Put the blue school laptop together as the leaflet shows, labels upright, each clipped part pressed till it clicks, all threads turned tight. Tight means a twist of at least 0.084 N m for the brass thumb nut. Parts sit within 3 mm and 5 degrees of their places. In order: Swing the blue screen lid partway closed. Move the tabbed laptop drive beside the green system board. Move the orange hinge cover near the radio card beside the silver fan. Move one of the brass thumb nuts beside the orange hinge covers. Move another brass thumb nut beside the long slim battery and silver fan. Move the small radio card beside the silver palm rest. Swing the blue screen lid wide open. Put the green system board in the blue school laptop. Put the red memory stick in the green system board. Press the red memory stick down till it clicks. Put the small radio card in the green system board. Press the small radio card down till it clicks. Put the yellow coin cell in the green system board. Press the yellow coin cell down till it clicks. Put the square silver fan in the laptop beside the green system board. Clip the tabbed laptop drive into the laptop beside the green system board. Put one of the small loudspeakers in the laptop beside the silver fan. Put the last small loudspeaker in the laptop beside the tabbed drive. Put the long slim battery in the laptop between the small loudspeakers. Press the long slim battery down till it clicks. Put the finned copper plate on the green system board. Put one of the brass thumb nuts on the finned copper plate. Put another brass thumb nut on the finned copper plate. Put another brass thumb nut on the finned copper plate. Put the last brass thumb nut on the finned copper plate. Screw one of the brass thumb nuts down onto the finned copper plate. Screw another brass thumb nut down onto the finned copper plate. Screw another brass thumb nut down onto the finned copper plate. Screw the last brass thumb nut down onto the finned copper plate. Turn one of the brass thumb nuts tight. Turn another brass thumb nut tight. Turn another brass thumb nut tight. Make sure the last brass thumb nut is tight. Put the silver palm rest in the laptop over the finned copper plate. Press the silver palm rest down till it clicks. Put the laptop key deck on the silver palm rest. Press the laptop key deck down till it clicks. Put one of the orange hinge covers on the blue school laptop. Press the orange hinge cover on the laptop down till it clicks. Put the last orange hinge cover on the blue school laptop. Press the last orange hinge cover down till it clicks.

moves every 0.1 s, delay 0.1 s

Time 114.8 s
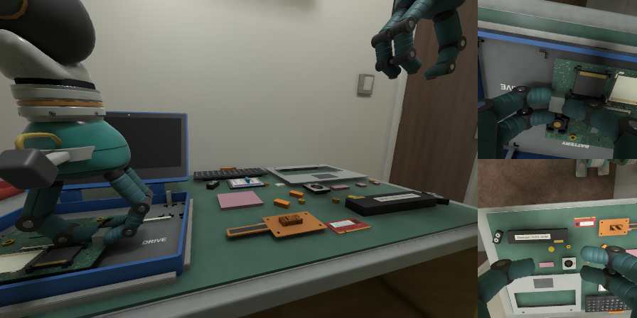C510 R567480311500600500403500475046t500468630i512531631m488531631e626444272 L457533293501600510407504464007t500513630i512488631m488490630e387471260

hold
hold
L500500500
L499496500
L499493501
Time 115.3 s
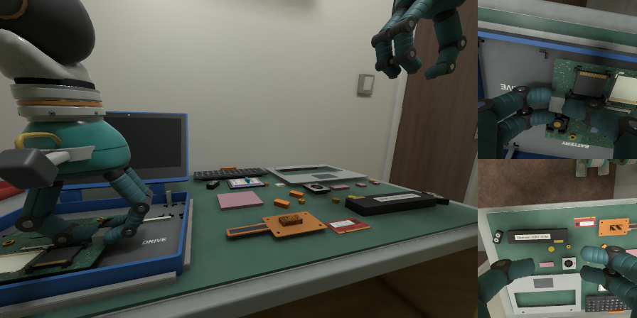C510 R567480311500600500403500475046t500468630i512531631m488531631e626444272 L457533292501600510407504464007t500513630i512488631m488490631e387470260

L500494501
hold
hold
hold
L500501500501501500500
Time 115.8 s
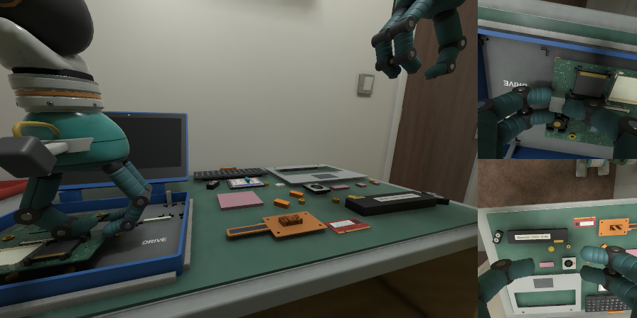C510 R567480311500600500403500475046t500468630i512531631m488531631e626444272 L457531293501600510407504464007t500513630i512488631m488490631e387469260

L500503499
L500505499
L500505500
L500505500
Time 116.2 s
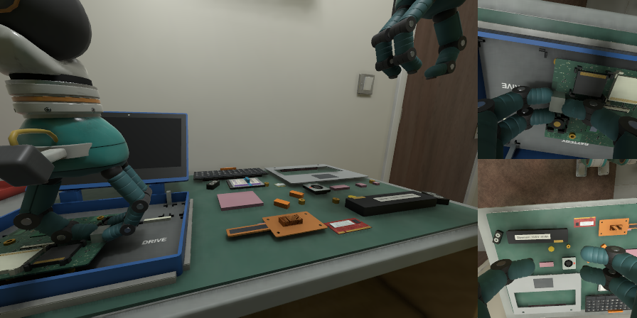C510 R567480311500600500403500475046t500468630i512531631m488531631e626444272 L457533293501599511407505465007t500513630i512488631m488490631e387470260

L500504500
L500505500
L500507500
L500499500
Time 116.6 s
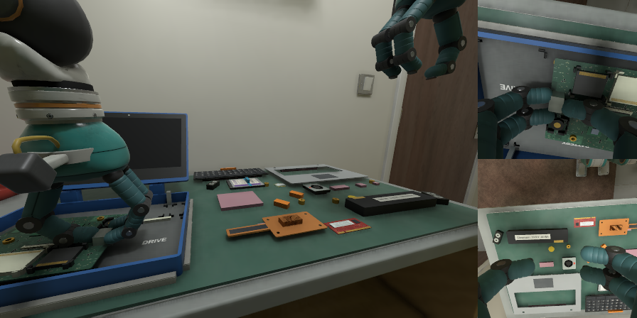C510 R567480311500600500403500475046t500468630i512531631m488531631e626444272 L457534293501599511407505465007t500512629i512487632m488490630e387471260

hold
hold
hold
hold
